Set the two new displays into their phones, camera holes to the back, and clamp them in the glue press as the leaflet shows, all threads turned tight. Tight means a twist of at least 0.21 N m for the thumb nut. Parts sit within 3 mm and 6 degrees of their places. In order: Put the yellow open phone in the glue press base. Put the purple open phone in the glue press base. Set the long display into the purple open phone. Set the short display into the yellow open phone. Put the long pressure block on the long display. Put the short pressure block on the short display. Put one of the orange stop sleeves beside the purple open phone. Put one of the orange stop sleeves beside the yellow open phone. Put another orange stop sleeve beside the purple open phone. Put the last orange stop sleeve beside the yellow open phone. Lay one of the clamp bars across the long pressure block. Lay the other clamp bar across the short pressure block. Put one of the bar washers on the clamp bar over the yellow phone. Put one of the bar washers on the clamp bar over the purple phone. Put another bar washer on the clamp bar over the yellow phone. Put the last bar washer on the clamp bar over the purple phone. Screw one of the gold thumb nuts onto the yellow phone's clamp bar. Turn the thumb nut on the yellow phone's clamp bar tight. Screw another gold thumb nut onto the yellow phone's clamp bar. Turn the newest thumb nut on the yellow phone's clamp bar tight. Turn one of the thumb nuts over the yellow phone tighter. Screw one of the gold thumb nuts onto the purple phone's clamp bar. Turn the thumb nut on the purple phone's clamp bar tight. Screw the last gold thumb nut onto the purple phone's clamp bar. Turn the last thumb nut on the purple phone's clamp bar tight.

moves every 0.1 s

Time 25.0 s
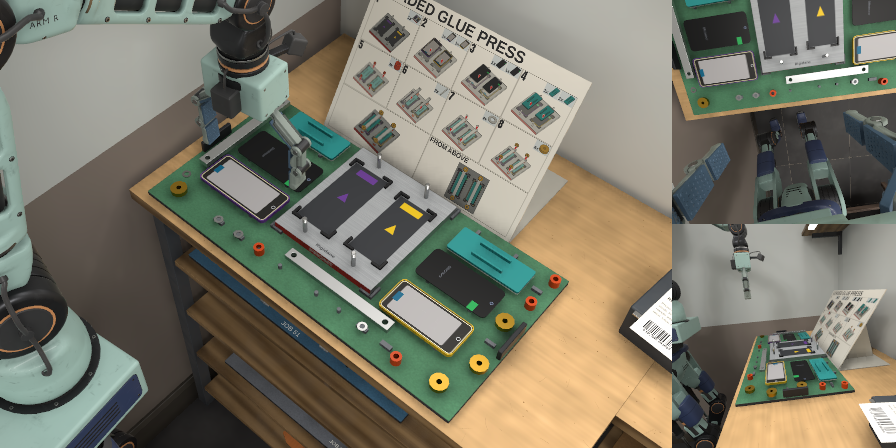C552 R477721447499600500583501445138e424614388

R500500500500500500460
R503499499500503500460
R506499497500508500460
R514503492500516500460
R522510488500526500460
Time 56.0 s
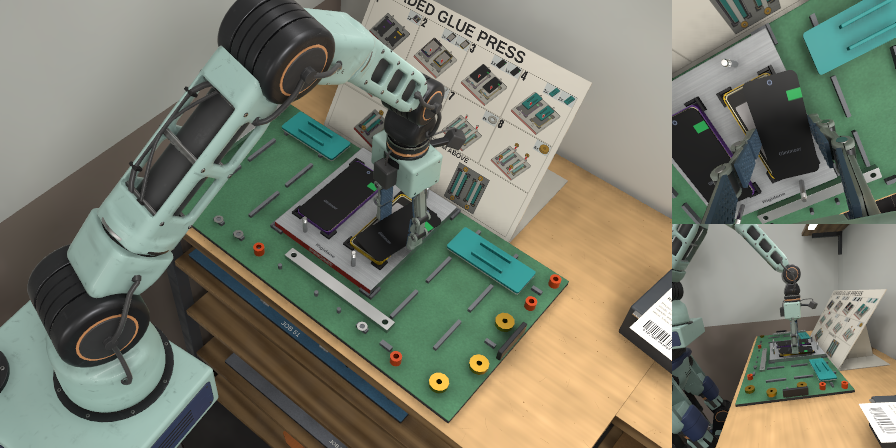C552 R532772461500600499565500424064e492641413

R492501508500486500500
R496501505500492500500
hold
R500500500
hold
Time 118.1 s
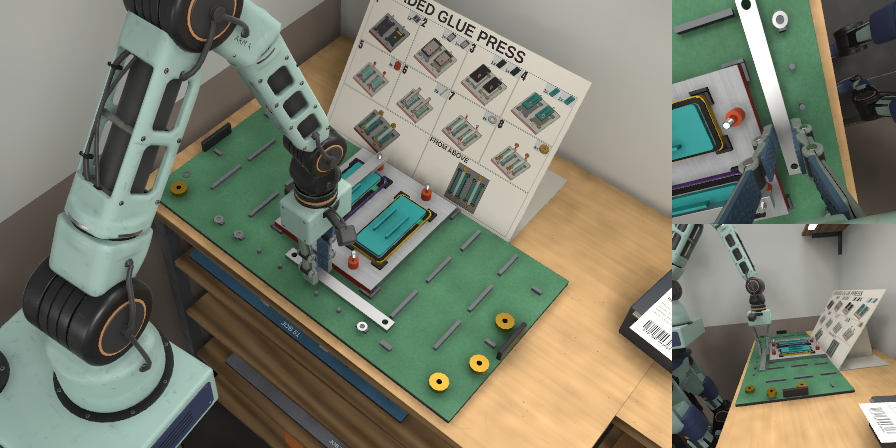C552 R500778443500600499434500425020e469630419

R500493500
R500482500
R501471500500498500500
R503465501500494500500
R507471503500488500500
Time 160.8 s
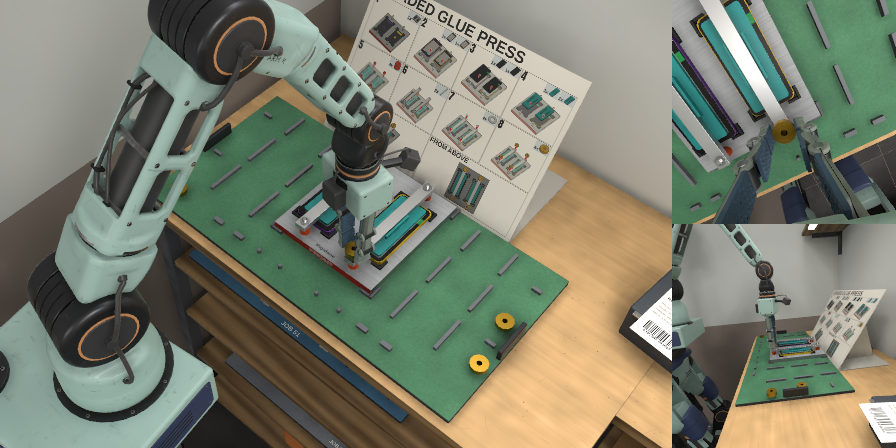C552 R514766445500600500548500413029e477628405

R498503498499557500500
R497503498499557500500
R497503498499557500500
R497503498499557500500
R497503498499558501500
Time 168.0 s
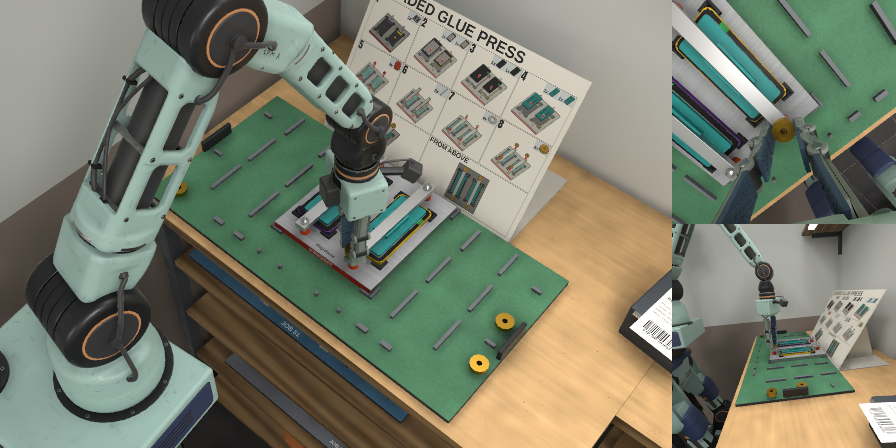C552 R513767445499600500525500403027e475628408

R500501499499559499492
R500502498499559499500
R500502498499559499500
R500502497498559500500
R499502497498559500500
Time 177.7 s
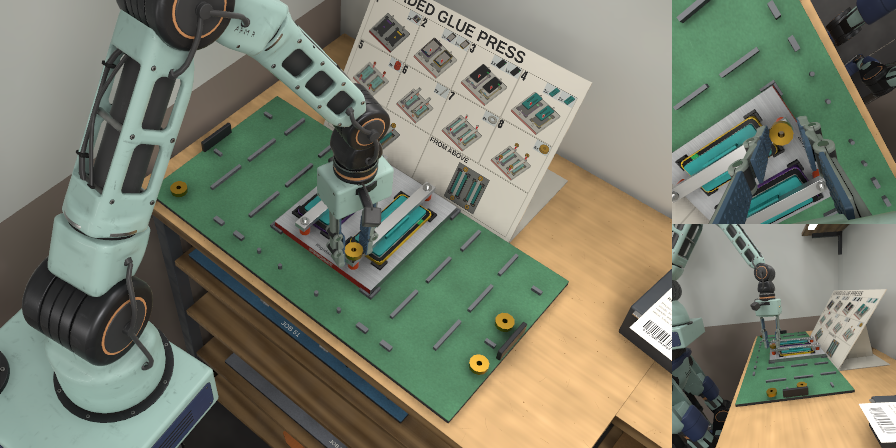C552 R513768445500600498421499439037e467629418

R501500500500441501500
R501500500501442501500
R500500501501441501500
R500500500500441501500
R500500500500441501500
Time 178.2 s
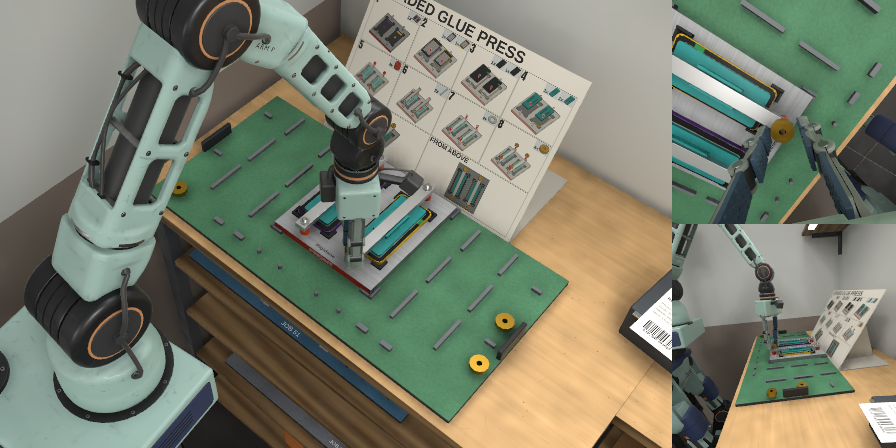C552 R513768445499600499521499402037e474628411

R500500500501442501500
R500500500501441501500
R500500500501441500500e514501484
R500500500500441500500
R501500500500441501500
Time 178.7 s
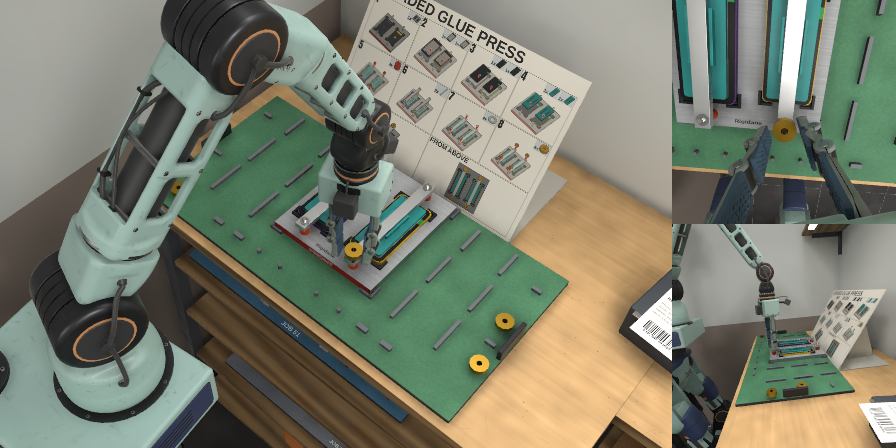C552 R513768445499600499597500476037e480629403

R501500501500441501500
R500500500500441500500
R499500500501441500500
R500500500501441501500
R501500500500441501500
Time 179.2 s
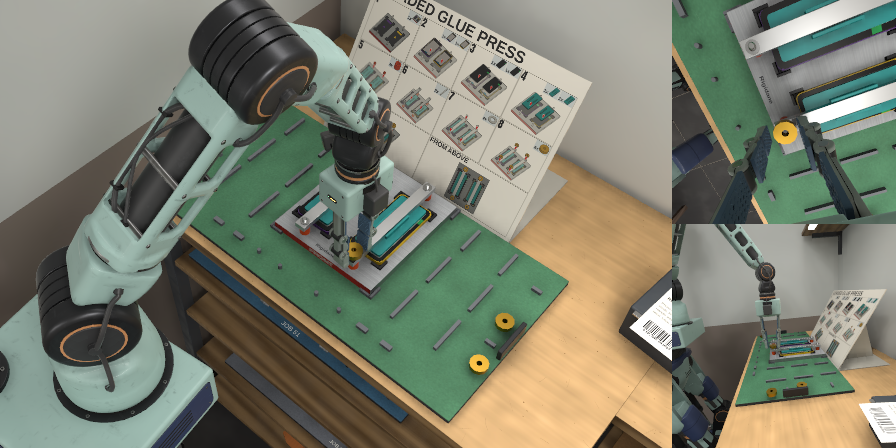C552 R513768445499600499564502577037e488631395

R501500500500441500500
R500499500500441500500
R500500499500441500500
R501500500501441500500e517511481
R500500500500445501500
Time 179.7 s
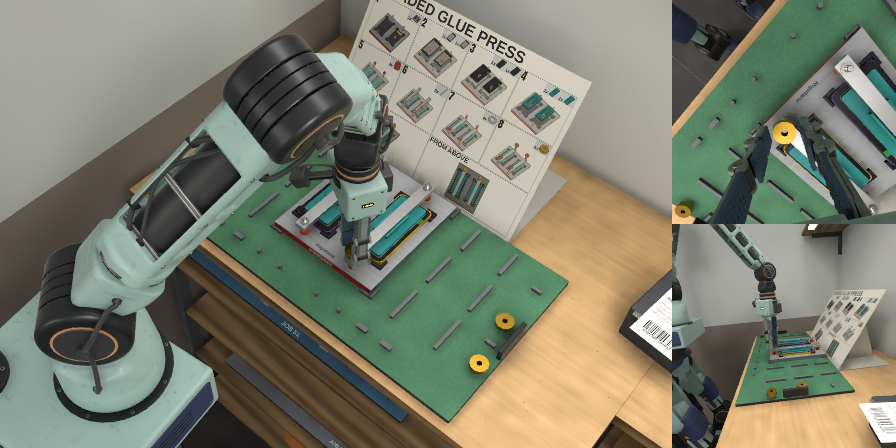C552 R513768445499600499459501591037e496635387

R500500500500467500500
R500500501500488500500
hold
hold
R500500500500501500463
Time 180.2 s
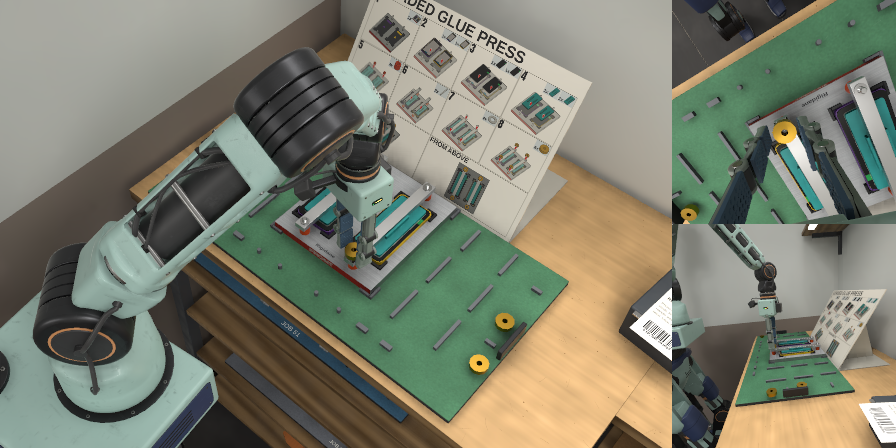C552 R514768445499600498441501581037e498637384

R499500500500505500500
R499501500500525500500
R500501500500546500500
R500501500500556500500
R500501499500557500500
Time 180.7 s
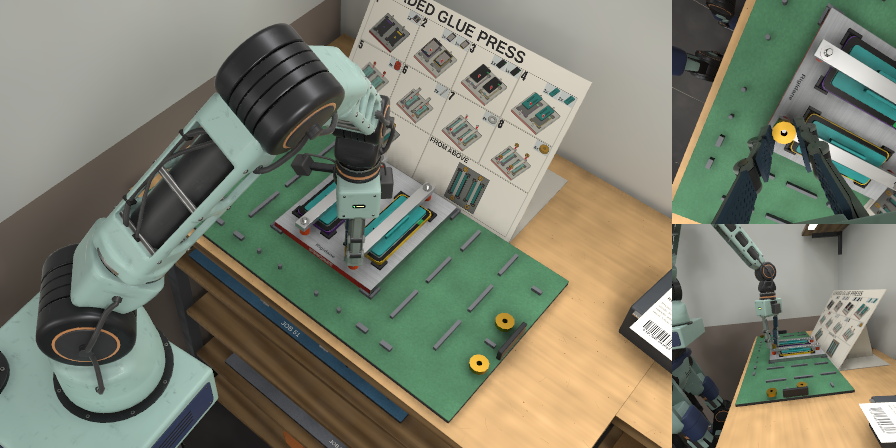C552 R513768445499600499507501600028e494634389

R499501499499558500500
R499501499499557500500
R499501499499557500500
R499501499499558500500
R499502499499558500500
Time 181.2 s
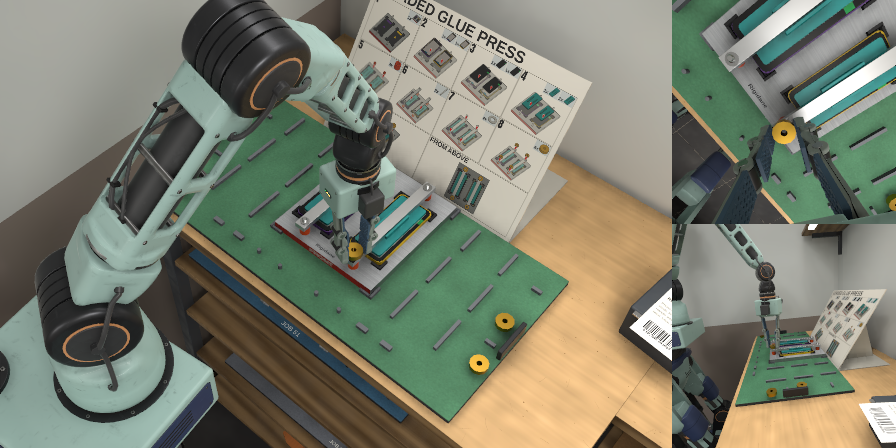C552 R514768445499600500592501539028e486630397

R499502499499557500500
R499502499499557500500
R498502499499557500500
R498502499499557500500
R498502498499558500500
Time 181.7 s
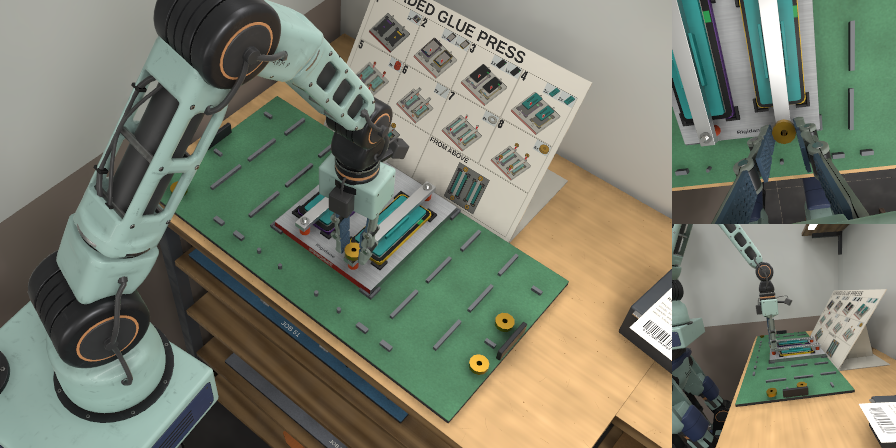C552 R514768445500600500578500437028e479628405

R498502498499558501500
R498502498499558501500e492501512
R498502498499557500500
R498502498499557500500
R498502498499557500500
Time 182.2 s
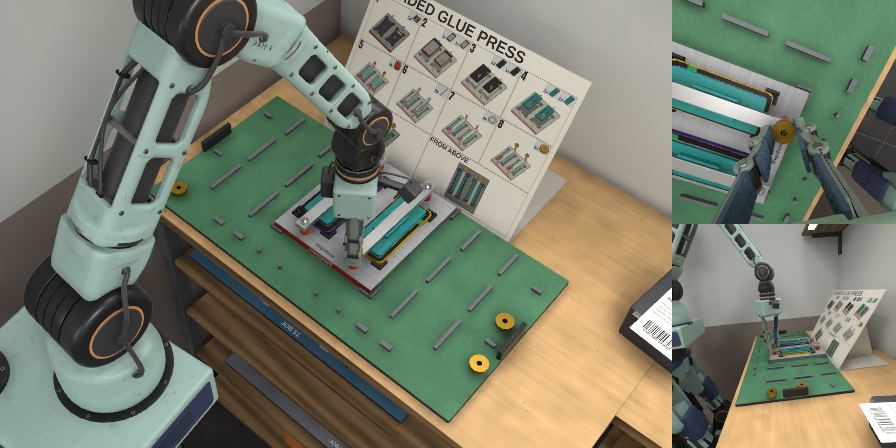C552 R514767445500600500479500402028e473628411

R498502498499558500500
R497503498499557500500
R497503498499557500500
R497503498499557500500
R497503498498555500500
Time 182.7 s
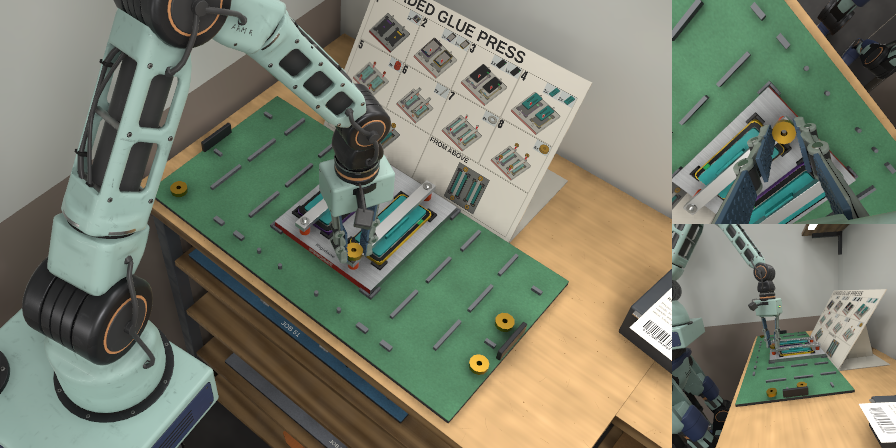C552 R514767445500600500404500473028e466629419

R498503498498540501500
R498503498499526501500
R498503498499519500500e499501503
R497503498499518500500
R498502498499518501500
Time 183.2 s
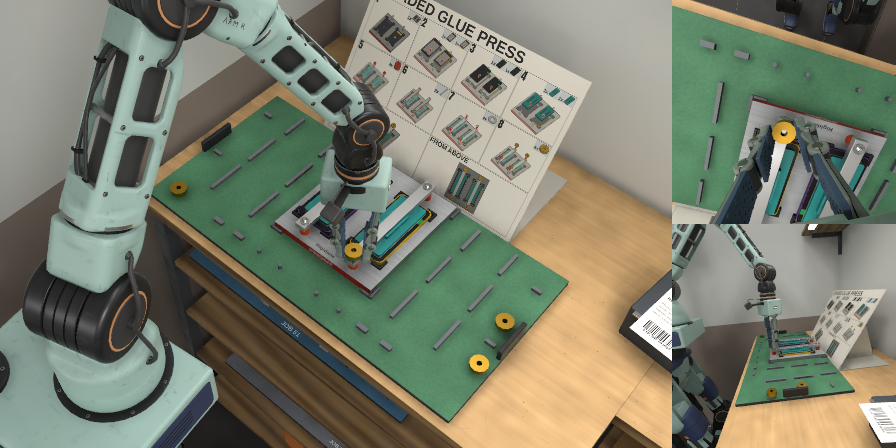C552 R514768445500600499402500521028e463630422

R498502498499518501500
R498502498499517500500
R498502498499517500500
R498502498499518500500
R498502498499517501500
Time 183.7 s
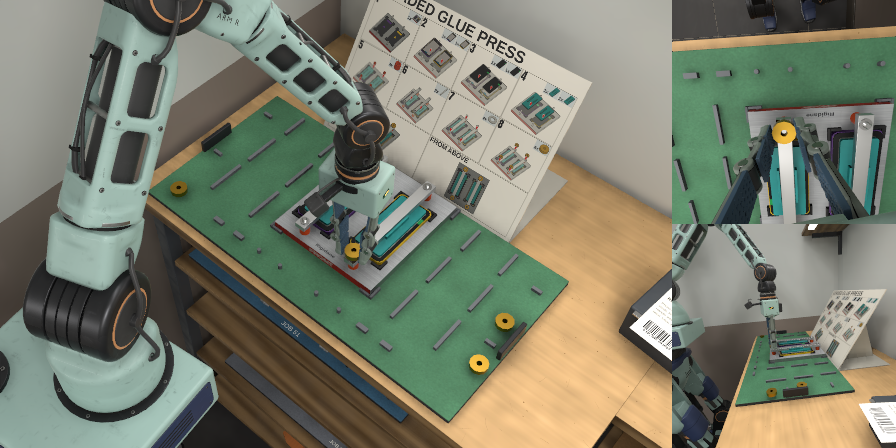C552 R514768445500600499415500552028e461631425

R498502498499513501500
R498502498499508500500
R498502498499506500500
R498502498499506500500
R498502498499506501500
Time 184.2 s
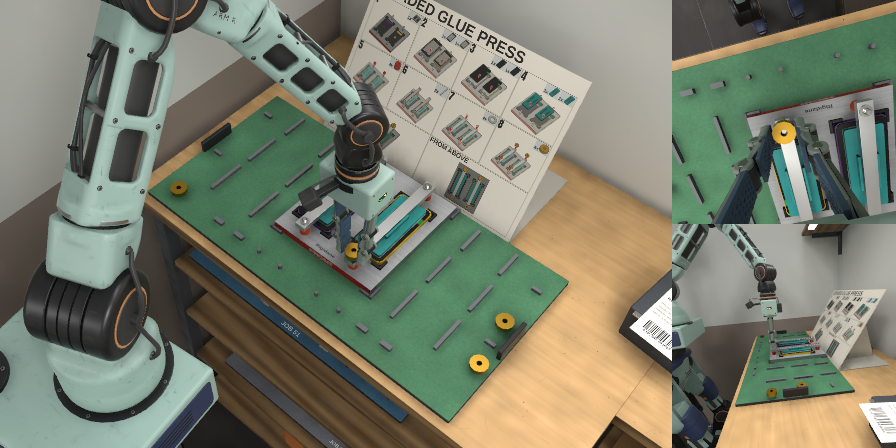C552 R514768445500600499424500565028e460632426

R498502498499506501500
R498502498499506500500
R498502498499505500500
R498502498499506501500
R498502498499506501500
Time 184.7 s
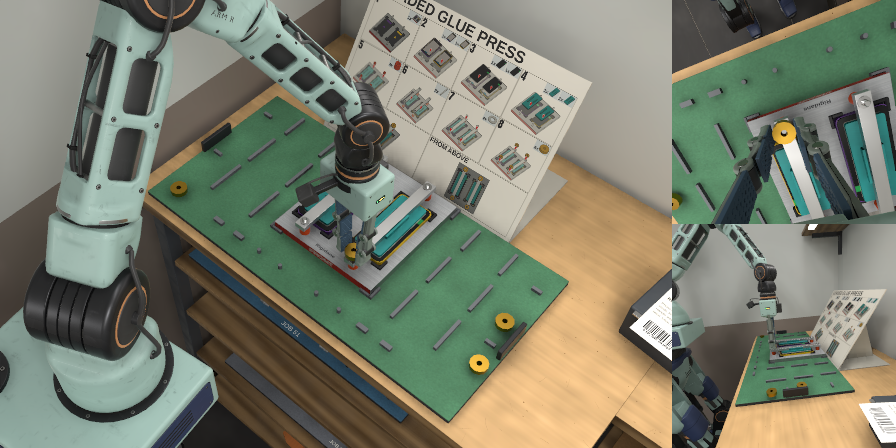C552 R514768445499600499431500573029e459632427

R498502498499506500500
R498502498499506500500
R498502498499506501500
R498502499499506501500
R498502499499506500500
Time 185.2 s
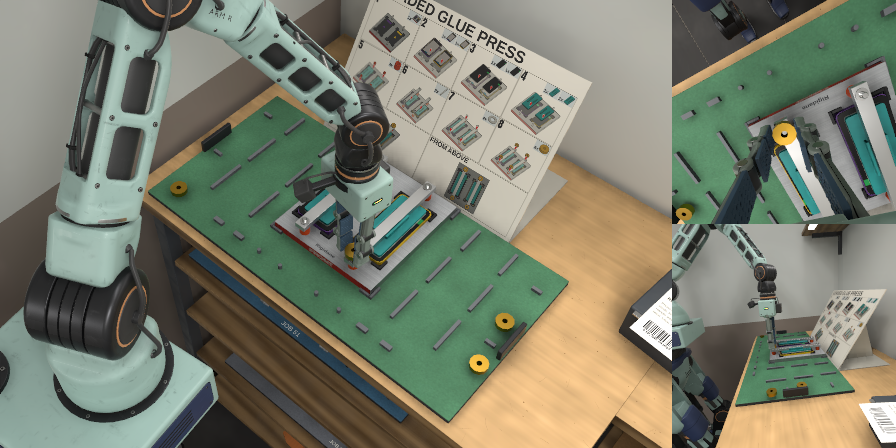C552 R514768445499600499440500580029e458633428

R499502499499506500500
R499502499500506500500
R499502499500507500500
R499502499499511500500e495505508
R500502499499514501500e491508513
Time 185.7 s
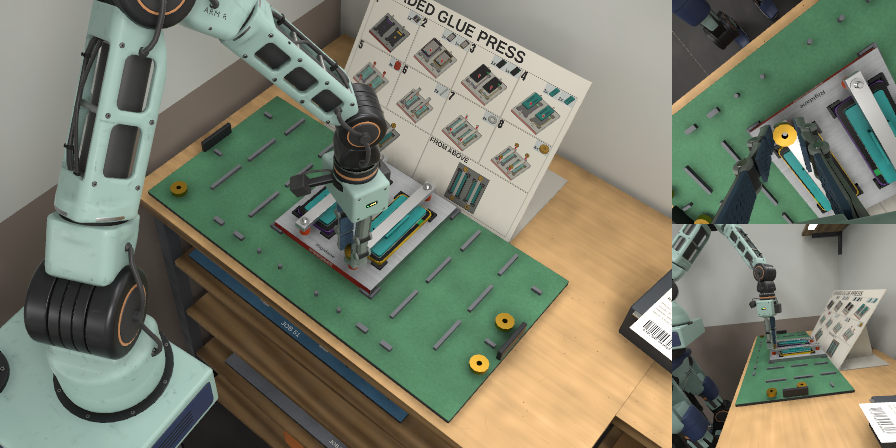C552 R513768445499600499454500589029e457634430

R500502499499510500500
hold
hold
hold
hold
R500502499500477501510
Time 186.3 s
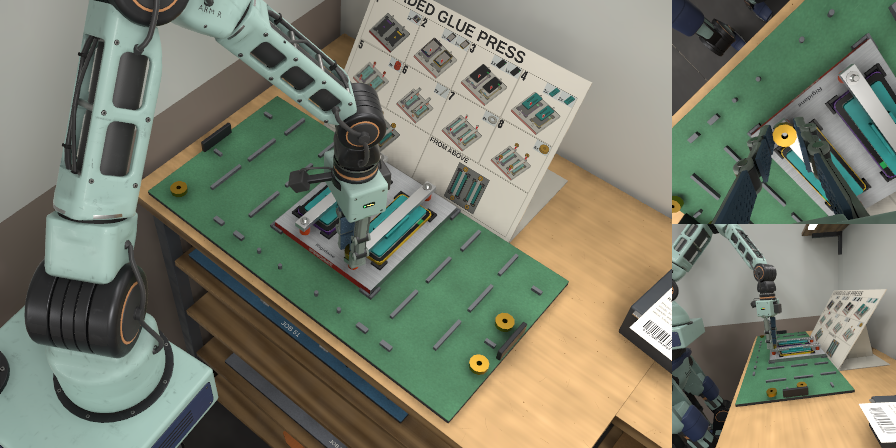C552 R513768445499600499457501590029e455635432

R501502499500455501508
R501501499500447501500
R500500500500448500500
R500500501501448500500
R500500501500448501500
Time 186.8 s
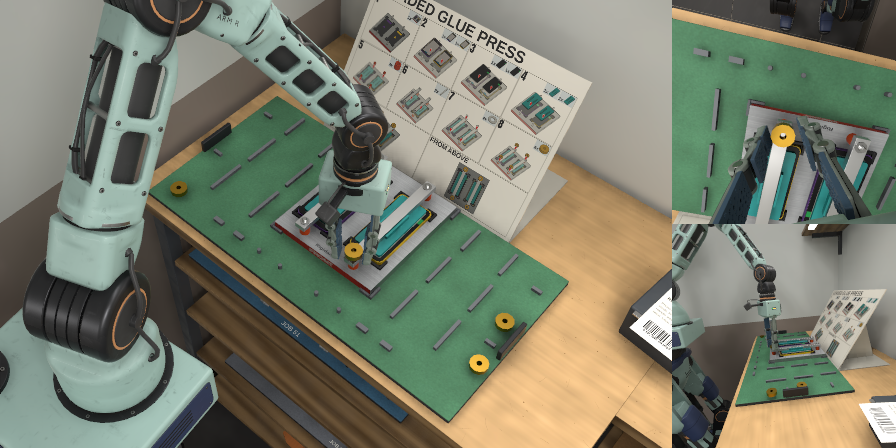C552 R514768445500600499401500514037e461632425

R500499500500448501500
R500499500501452501500
R500500500501470501500
R500500500500489500500
hold
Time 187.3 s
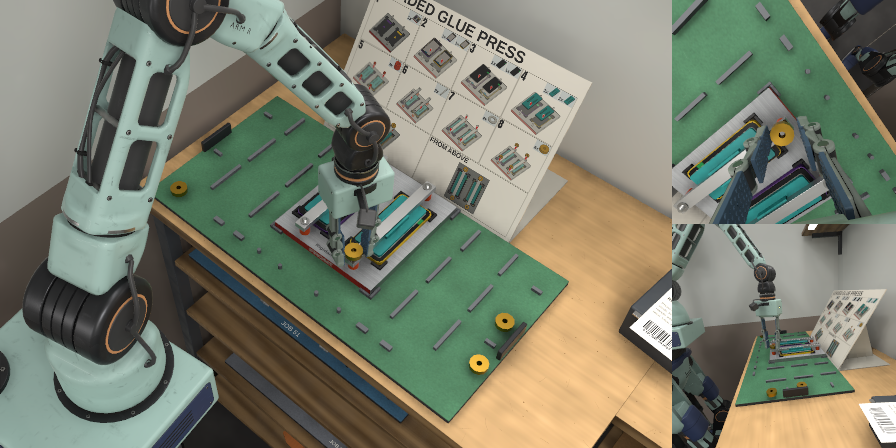C552 R513768445500600499409499458037e465630420

hold
R500500500500501500463
R500500500500503500500
R500500500500509500500
R498500499500515501500
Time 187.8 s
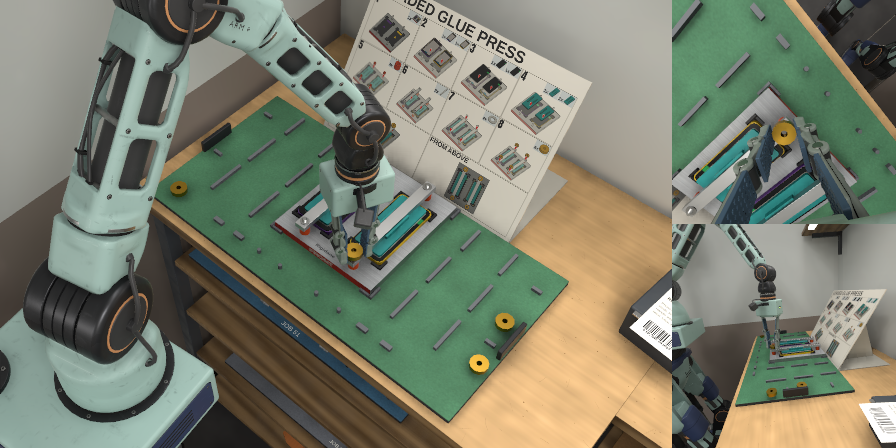C552 R514768445500600499406500467028e465630421

R497500499500518500500
R498500498499519500500
R498500498499519500500
R498500498499519501500
R498500498500515501500
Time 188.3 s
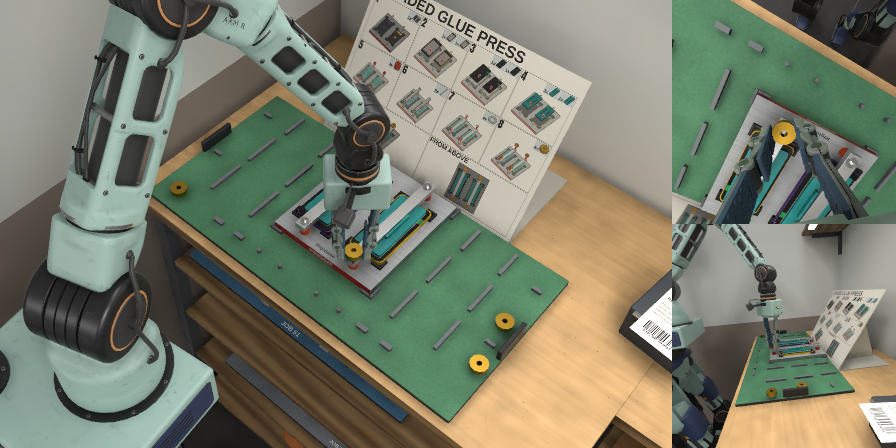C552 R514768445500600499400500499027e463631423

R500500500500493500500
hold
hold
hold
hold
hold
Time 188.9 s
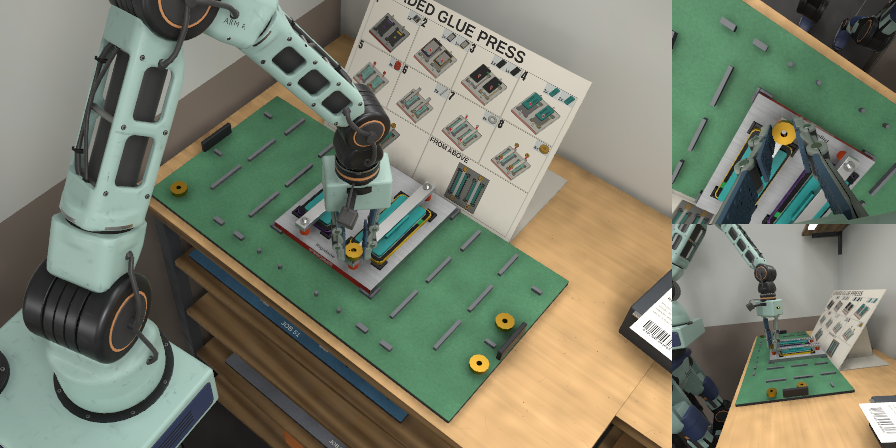C552 R514768445500600499400500491027e463631423

R500500500500507500500
R500500500500512500500
R500500500500510500500
hold
hold
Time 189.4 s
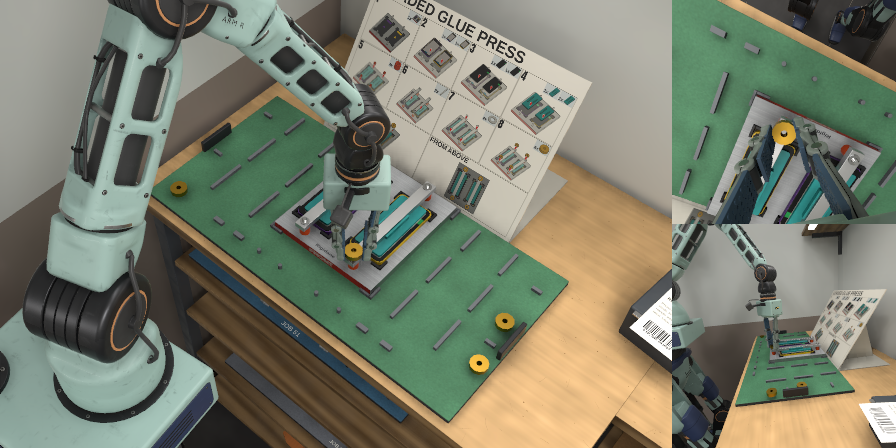C552 R514768445500600499400500502027e463631424

R500500500500501500512
hold
hold
hold
R500498500
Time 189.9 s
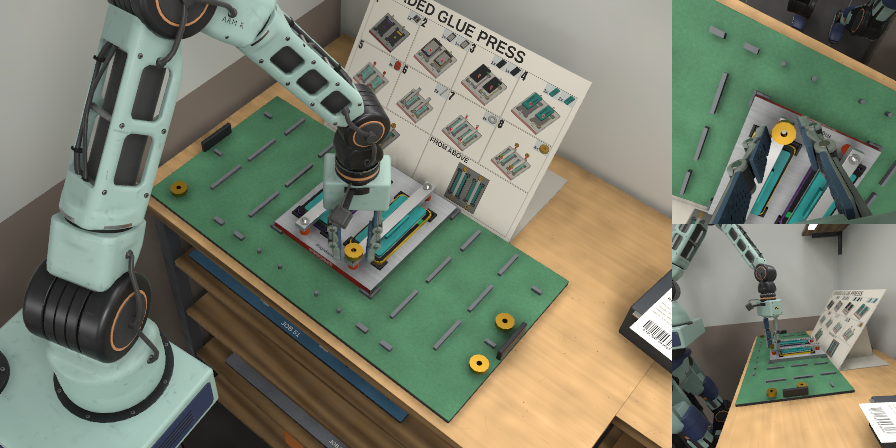C552 R514768445500600499400500503039e463631424

R500489499
R501481499
R505481497500498499500
R513486495500494500500
R525493490500487500500
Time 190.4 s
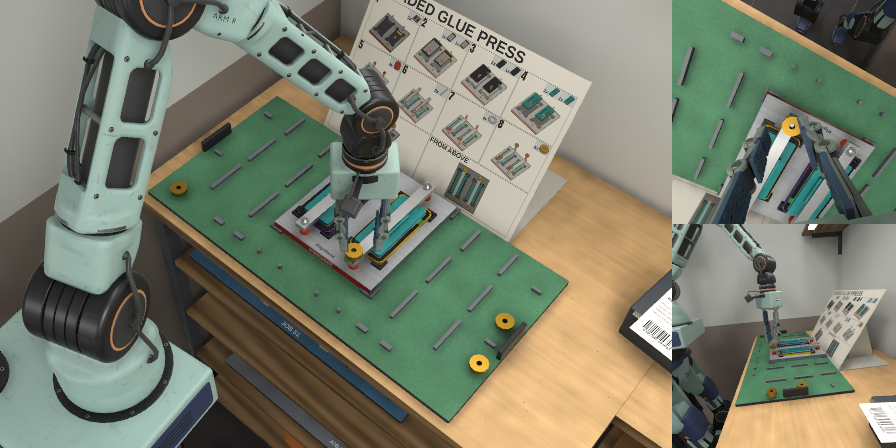C552 R518760444500600500400500496039e461628420

R536498485500482500500
R545500480500478500500
R551500478500475500500
R554500477500473500500
R553501476500473500500
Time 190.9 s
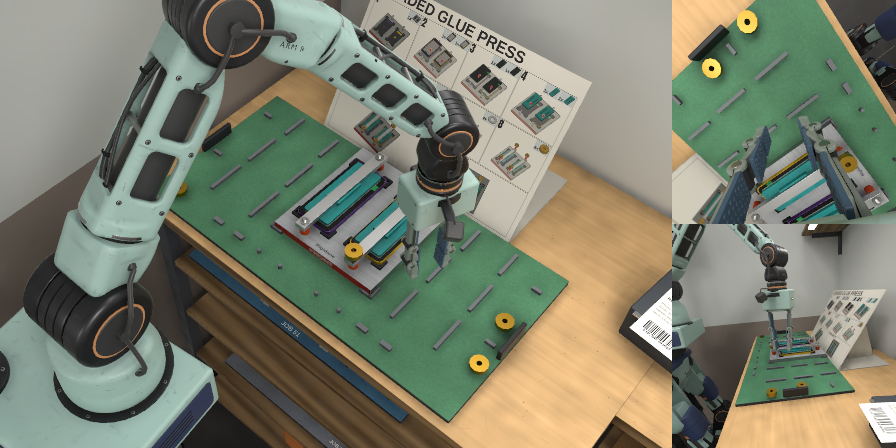C552 R544760432500600499412500452039e477633416

R553504476500473500500
R552508477501474500500
R548516480501476499500
R541522482501479499500
R528520488500485499500
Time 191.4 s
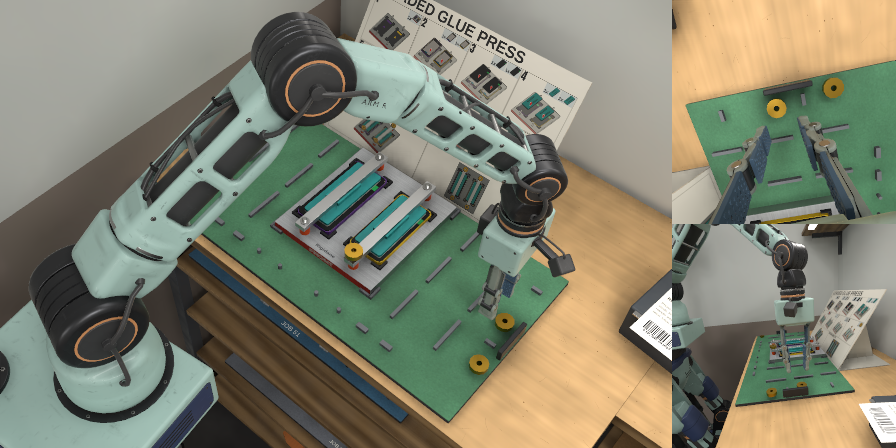C552 R570767421499600500441500419039e498646409

R517515493500491499500
R507507498
R502502499
hold
hold
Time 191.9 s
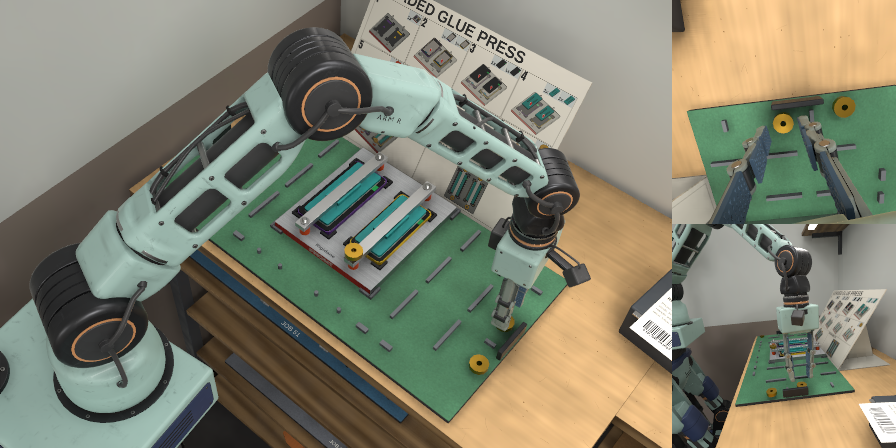C552 R572770420500600500446500416039e502650408

R500505501
R501511500500499500500
R501515500
R500514500
R499511501
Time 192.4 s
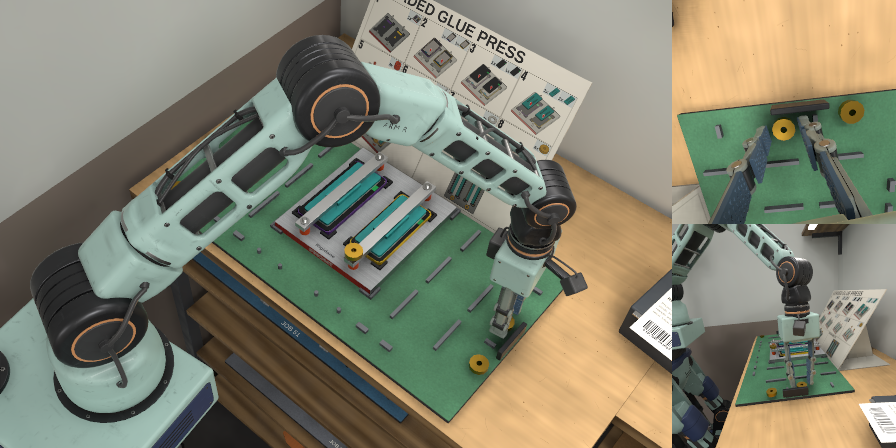C552 R573776420500600500446500416039e504653409

R500507500
R500504500
hold
hold
hold
R500500500500500500482
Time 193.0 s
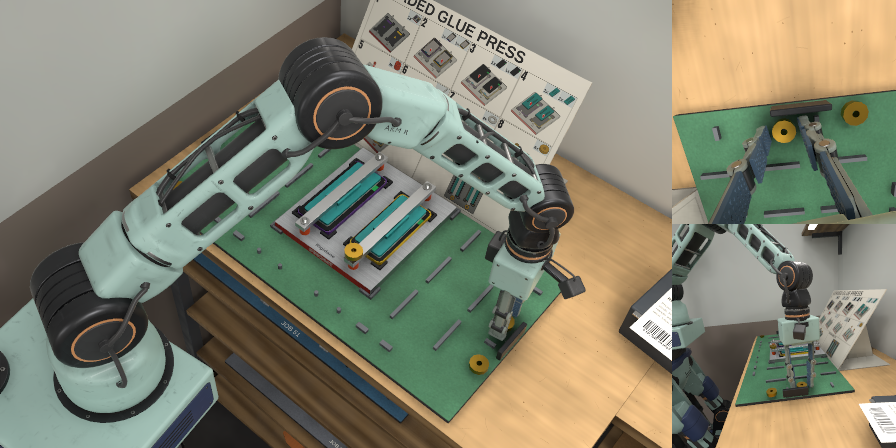C552 R573778420500600500446500416039e505654409

hold
hold
hold
hold
hold
R500493500500500500492
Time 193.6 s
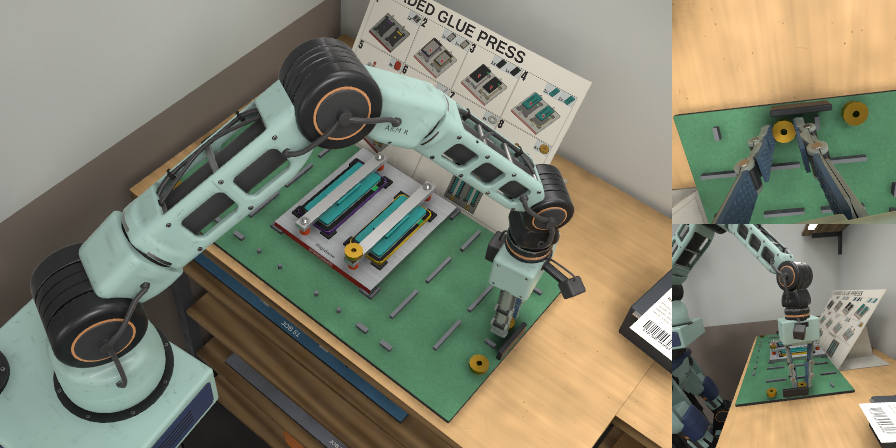C552 R573778420500600500446500416027e505654409

R500482500
R499471501500497500500
R498466503500492500500
R497471508500483500500
R495486514500472500500
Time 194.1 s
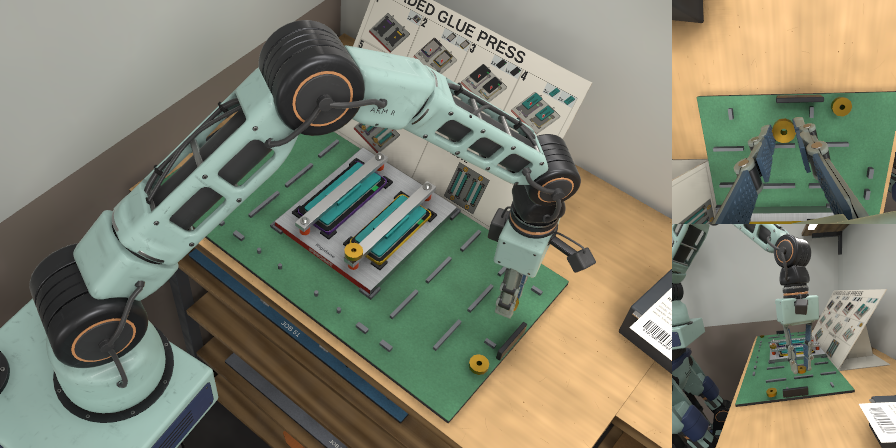C552 R572764422501600501458501409027e500646407

R493497518499462500500
R491500522500454501500
R490499523500451501500
R490500523500450500500
R489500524501450500500
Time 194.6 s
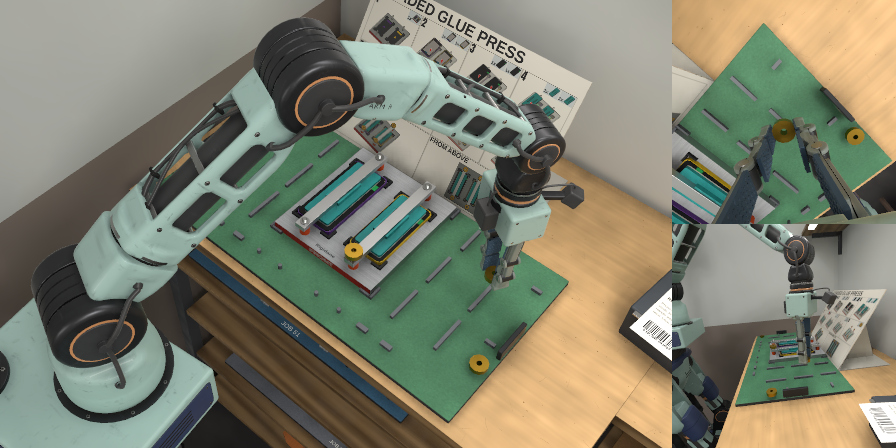C552 R567763433500600500541500409027e500645406

R489500524501450500500
R490500524500449500500
R490500524500449500500
R490500524500450500500
R490499523501450500500
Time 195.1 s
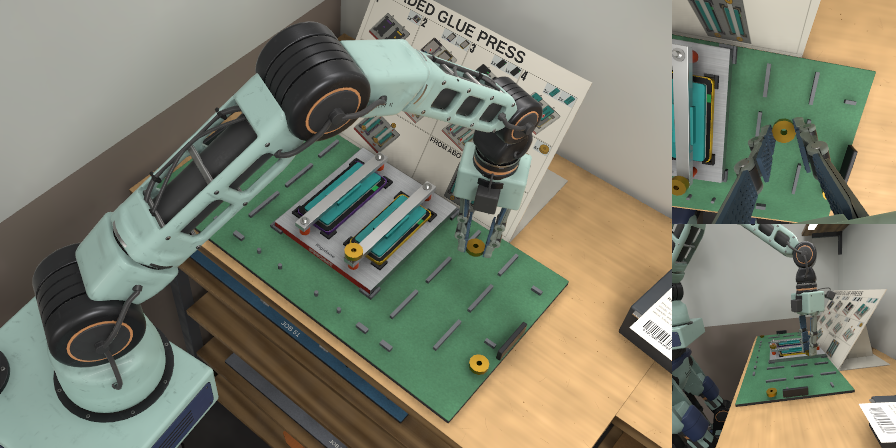C552 R561763446499600500598501482027e501646405

R490500524501450500500
R490500524500450500500
R490500524500449500500
R490500523500450500500
R489500523500450500500
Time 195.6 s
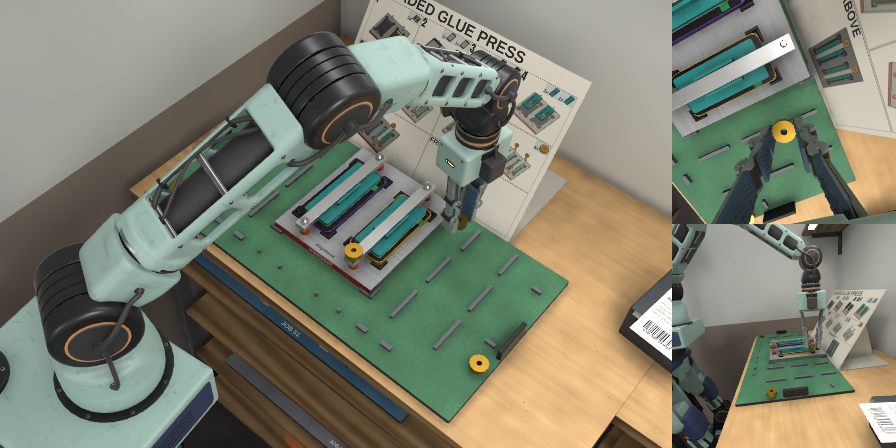C552 R556763458499600500578501563027e504649405

R489500524501450500500
R490500524501450500500
R490500523500450500500
R490500523500450500500
R490500523501450500500e508513503
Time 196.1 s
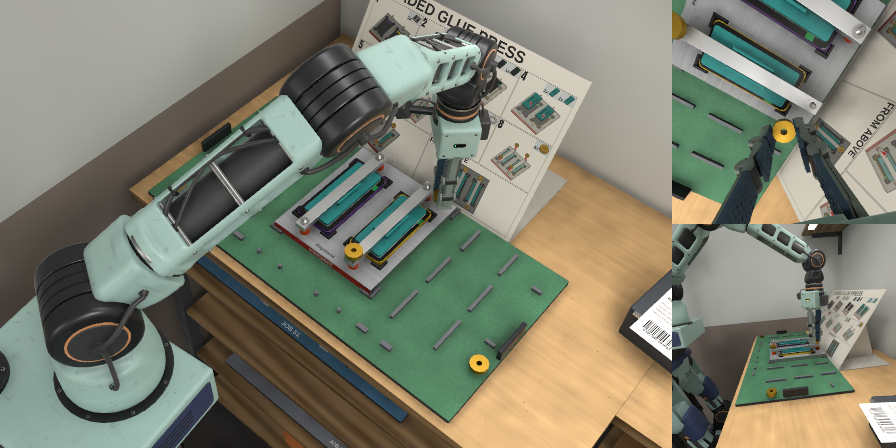C552 R550763472499600499483501599027e507655407

R491500522501453500500e508514503
R492501519500457500500
R493502516500466500500
R495501510501479500500
R498500505501489500500
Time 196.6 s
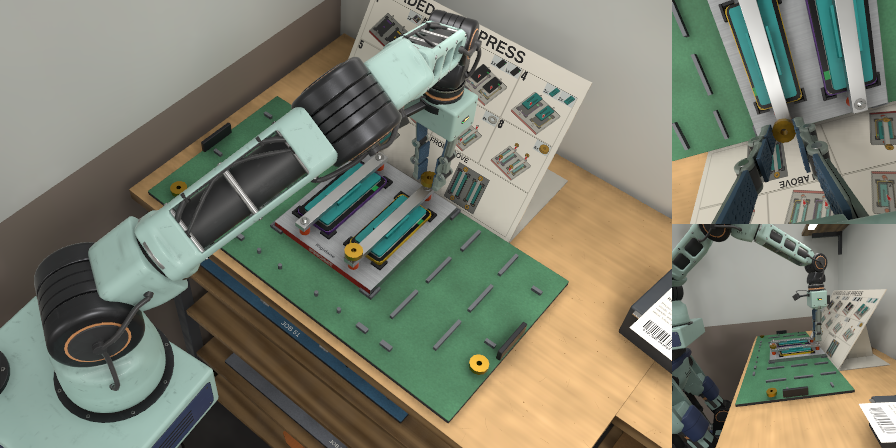C552 R545764482499600499424500564027e510661409

R499500502500495500500
hold
hold
hold
R500501500
R501503499
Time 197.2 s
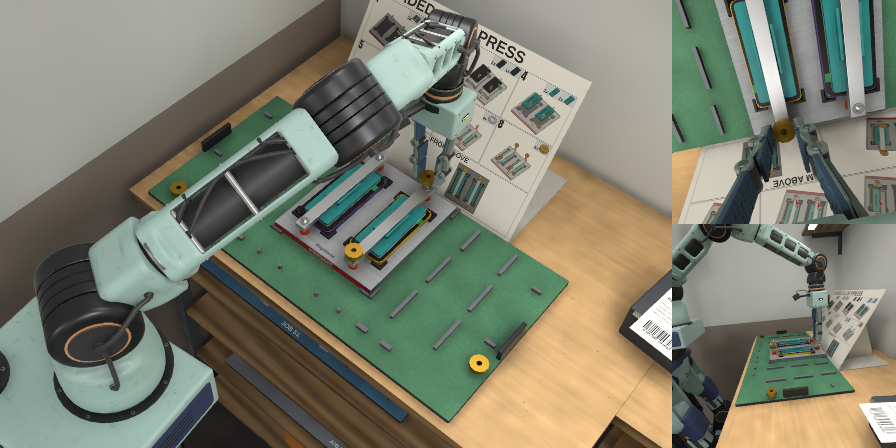C552 R545764482499600499421500561027e510661410

R501505499
R500506499
R499505500
hold
hold
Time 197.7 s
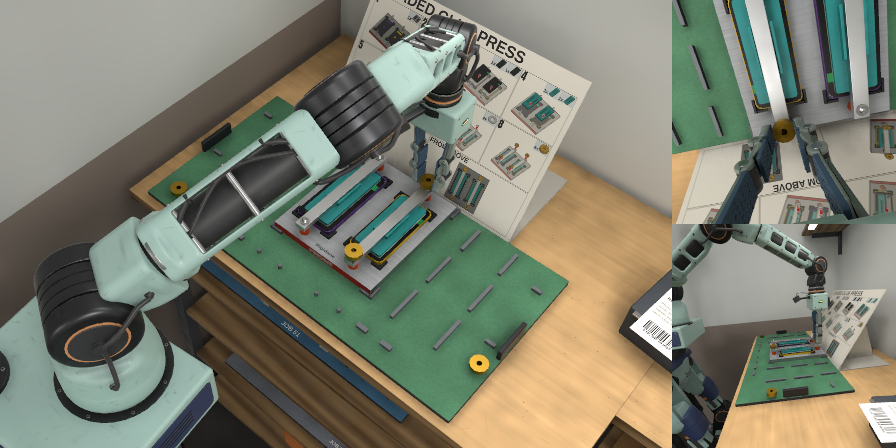C552 R545766482499600499421500561027e510662410

hold
hold
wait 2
R500501500500524500500
R500501500500548500500
R500501500499556500500
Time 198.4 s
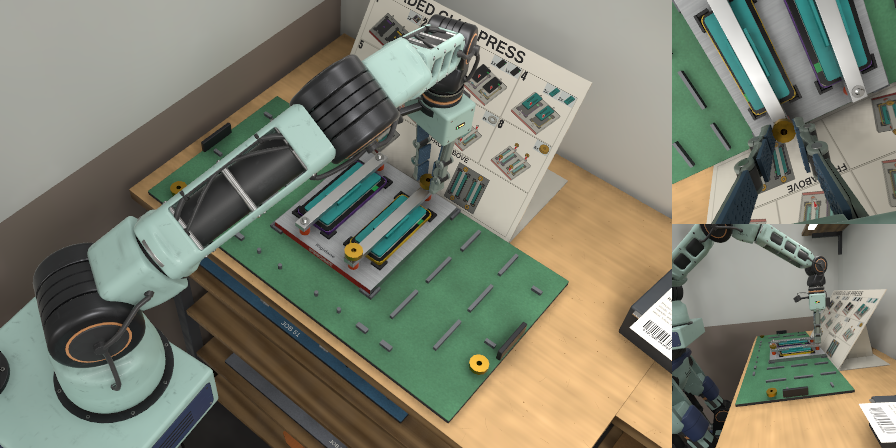C552 R545766482499600499447500585027e509661412

R499501500499558500500
R499501500500557500500
R499501500499557500500
R499502500499557500500
R499502500499557500500
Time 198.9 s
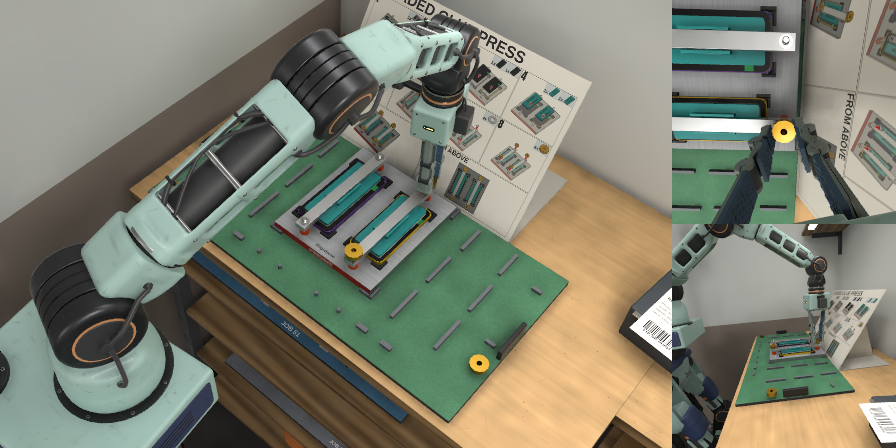C552 R546766482499600500551501586027e503657417

R499502500499557500500
R499502501499557500500
R498502501499557500500
R498502501499557500500
R498502501499557500500
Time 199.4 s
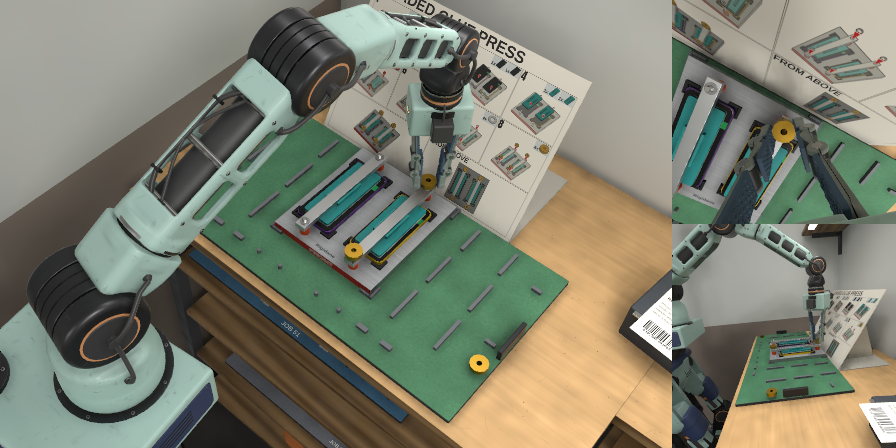C552 R546766482499600500600501495027e497655423

R498502501500557500500
R498502501500557500500
R498502501499557500500
R498503501499557500500
R498503501500557500500
